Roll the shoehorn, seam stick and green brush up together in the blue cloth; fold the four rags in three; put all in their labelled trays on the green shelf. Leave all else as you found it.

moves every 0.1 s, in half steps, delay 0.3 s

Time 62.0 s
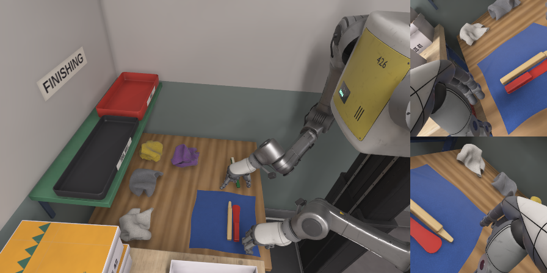C541 R542698401498600500400498497070t509490633i517607636m506546582r489543572e636647457 L555690338500600500600500492040t514477634i525421636m506421636r488421631e656633293

R504500518t502511500i500491499
R504500518498498499500t502510498i500491498
R504500518t502510494i500491495
R504500518t502510491i500491492
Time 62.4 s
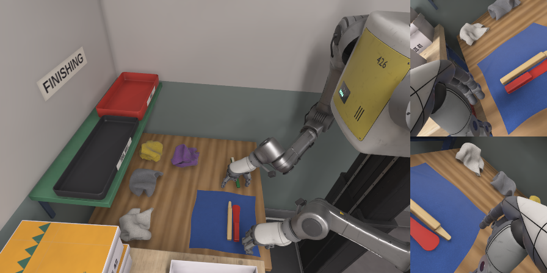C541 R542698403498600500400498497057t510501634i516601636m506547581r490543572e637646458 L555690338500600500600500492040t514477634i525421636m506421636r488421631e656633293

R505500517t502509490i500491490
R505500517501498498500t502509494i500491493
R504500518t502509497i501491496
R502500514t501507499i501490499
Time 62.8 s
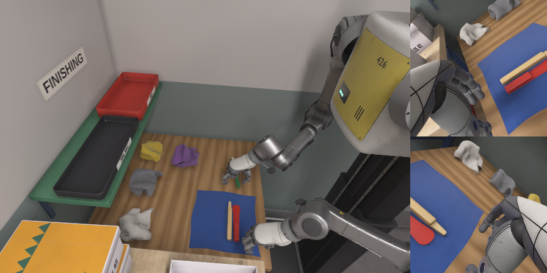C541 R543698407499600500400499496038t513513628i516589631m506547581r490543572e638646462 L555690338500600500600500492040t514477634i525421636m506421636r488421631e656633293

Rt501505500i501495500
R502498501i500496500
Rt500503500i500497500
Rt500503500
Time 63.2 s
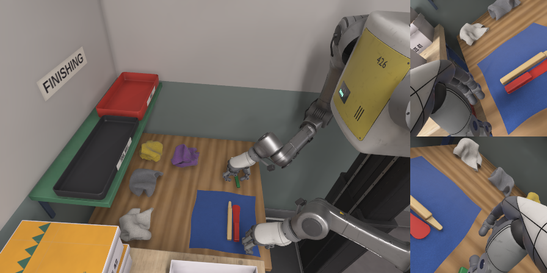C541 R543698410500600500400500495021t515524622i517577623m506547581r490543572e638645464 L555690338500600500600500492040t514477634i525421636m506421636r488421631e656633293

Rm500501499
R502500501t500501500m500501500
R500502510498500499500t500501500i500498500e504498501
R499510530497498498500t500504499i501495499m500500499r500501498e523498493
R501518560497496498500t500501500i500499500m501500500r500501500e546496480
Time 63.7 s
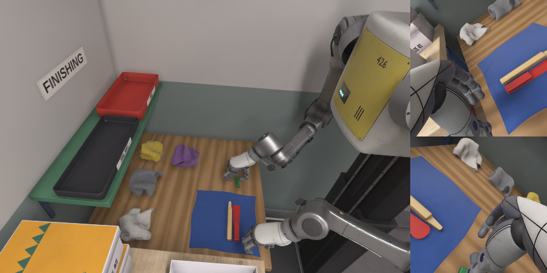C541 R543698410500600500400500495015t516528622i518572624m506546580r490543572e638645464 L555690338500600500600500492040t514477634i525421636m506421636r488421631e656633293

R507524587498494499500m500500501e564492471
R517526605m500500501r500500501e569488468
R522522599503498502500e560488469
R520514572505500504500e543492478
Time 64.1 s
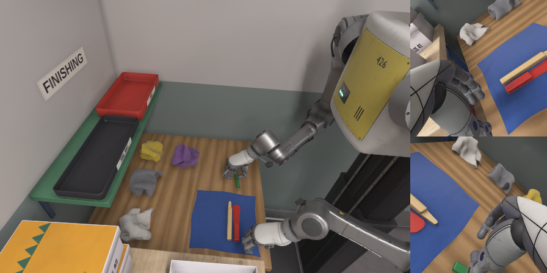C541 R543700414501600499400501494011t516531622i518570623m507547579r489544570e643645463 L555690338500600500600500492040t514477634i525421636m506421636r488421631e656633293

R510508536e523496487
R503502510
hold
hold
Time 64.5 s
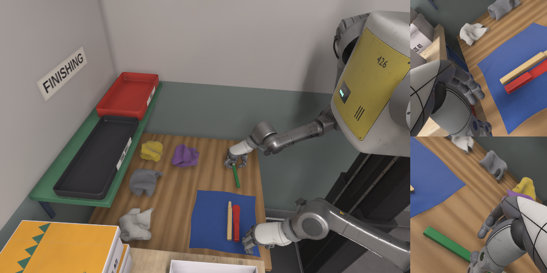C541 R546705435501600499400501491013t516530622i518571624m507547580r490544571e655642458 L555690338500600500600500492040t514477634i525421636m506421636r488421631e656633293

R500512500
R500524500e495500509
R500528500e494500518
R502526501e494500518
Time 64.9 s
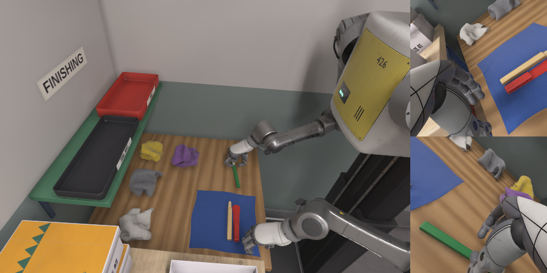C541 R547705437500600500400500491013t516530622i518571624m507547580r489544571e655642457 L555690338500600500600500492040t514477634i525421636m506421636r488421631e656633293

R500522500e495500509
R500516500
R500512500
R502508501
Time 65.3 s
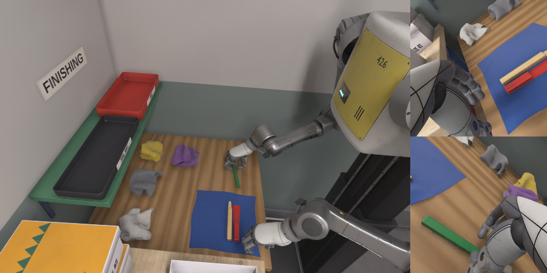C541 R547711437501600500400501491013t516530622i518571624m507547580r490544571e654642459 L555690338500600500600500492040t514477634i525421636m506421636r488421631e656633293

R502506501
R503506500
R501504498
R500502500
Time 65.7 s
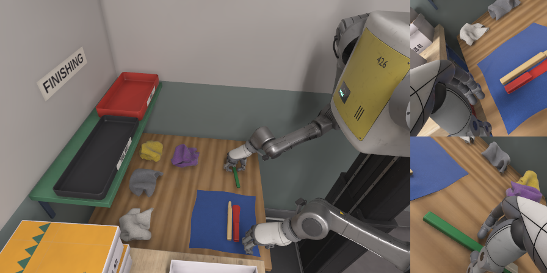C541 R546714437500600500400500491013t516530622i518571624m507547580r490544571e653643459 L555690338500600500600500492040t514477634i525421636m506421636r488421631e656633293

hold
hold
hold
Rt500503500i500497500
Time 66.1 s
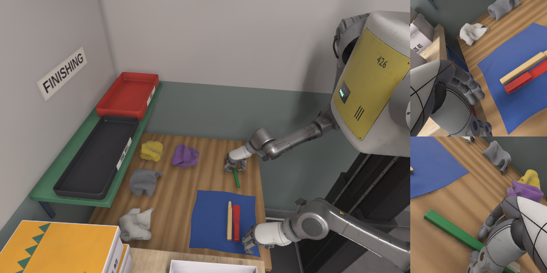C541 R547715437500600500400500491013t516530622i518571624m507547580r490544571e653643459 L555690338500600500600500492040t514477634i525421636m506421636r488421631e656633293

Rt501505500i501495500
Rt501505500
Rt501505500i501495500
Rt501505500i500495500
Rt500501500i500498500
Rt500503499i500498499m500500499r500500499
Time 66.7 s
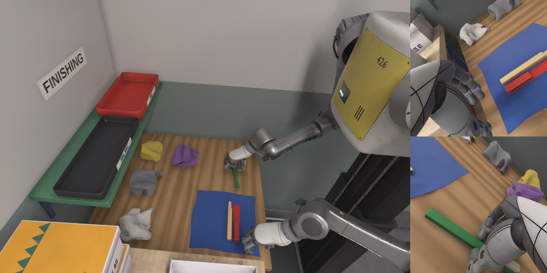C541 R547715437500600500400500491006t517535622i519567624m507547580r490544571e653643459 L555690338500600500600500492040t514477634i525421636m506421636r488421631e656633293

Rt501505498i501496497m500500497r500500497
Rm500500496
Rt501506498i501495498r500500497
Rt500505499m500500497r500500497
Rt500505499m500500497r500500497
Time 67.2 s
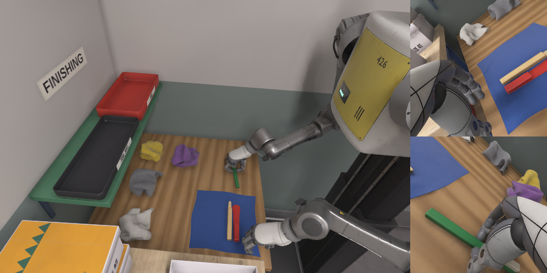C541 R547715437500600500400500491004t517536622i519565624m507547580r490544571e653643459 L555690338500600500600500492040t514477634i525421636m506421636r488421631e656633293

Rt500505499m500500497r500500497
Rt500505498m500500497r500500497
hold
Rt500505498m500501497r500501498
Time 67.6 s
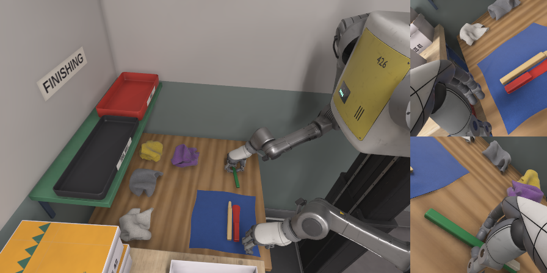C541 R547715437500600500400500491003t517537622i519565623m507547574r490544566e653643459 L555690338500600500600500492040t514477634i525421636m506421636r488421631e656633293

hold
R503496500
R503488500
R500482500
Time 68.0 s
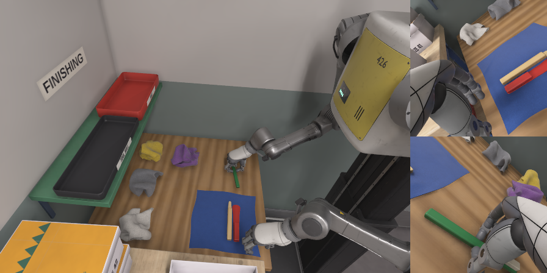C541 R547715437500600500400500491003t517537622i519565623m507547571r490544563e653643459 L555690338500600500600500492040t514477634i525421636m506421636r488421631e656633293

R500480500
R500478500
R502480501
R502484501
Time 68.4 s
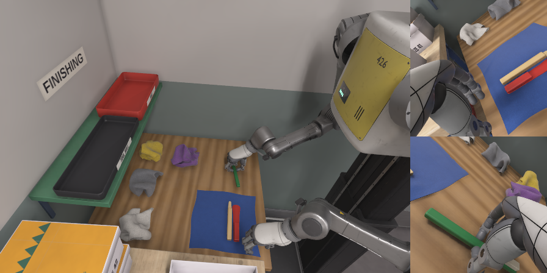C541 R547713436500600500400500491003t517537622i519565623m507548570r490545562e653642459 L555690338500600500600500492040t514477634i525421636m506421636r488421631e656633293

hold
hold
hold
R496490482500502500500
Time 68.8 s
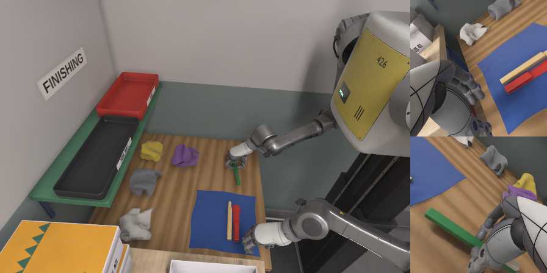C541 R547709437500600500400500491003t517537622i519565623m507548570r490545562e654642460 L555690338500600500600500492040t514477634i525421636m506421636r488421631e656633293

R494482462500504500500e492506484
R494478452e488506493
R494480449500504500500e483506499
R494486449500504500500e481506498
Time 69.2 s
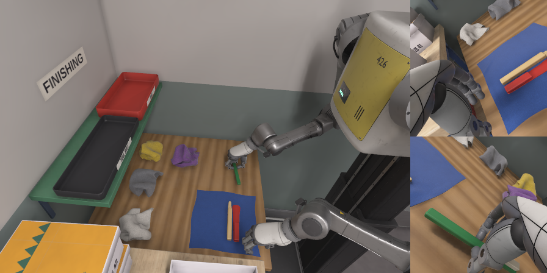C541 R547709436500600500400501491003t517537622i519565623m507548570r490545562e654642459 L555690338500600500600500492040t514477634i525421636m506421636r488421631e656633293

R494492449500504500500e478506495
R495496448499504502500e477506494
R495498445499504502500e475508493
R496498443500504500500e471508492
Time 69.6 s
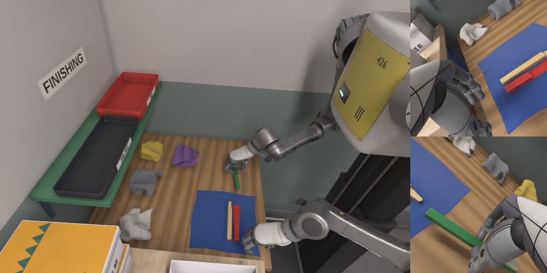C541 R545704425500600500400500495003t517537622i519565623m507548570r490545562e651644458 L555690338500600500600500492040t514477634i525421636m506421636r488421631e656633293

R496498443498506499500e466508491
R495500442498506499500e460508496
R494500439500504500500e453508501
R494500439500504500500e446508501
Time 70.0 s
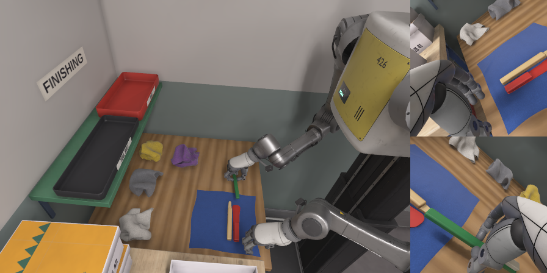C541 R544704414500600500400500498003t517537622i519565623m507548570r490545562e645645456 L555690338500600500600500492040t514477634i525421636m506421636r488421631e656633293

R496500438498506499500e456506485
R496502438498506499500e470506461
R495502435500504500500e481506447
R495502432500504500500e483504441
